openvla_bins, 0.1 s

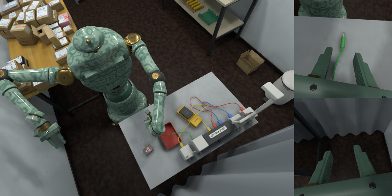R -516 275 965, 50 81 29, -81 56 -17, 40. L 33 133 1086, -10 -15 98, 95 -31 5, 40. Base. Camera 1104, -11 -43 -90

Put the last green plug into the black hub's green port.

128 128 128 128 128 128 92 128 128 128 128 126 126 92 128 128 128
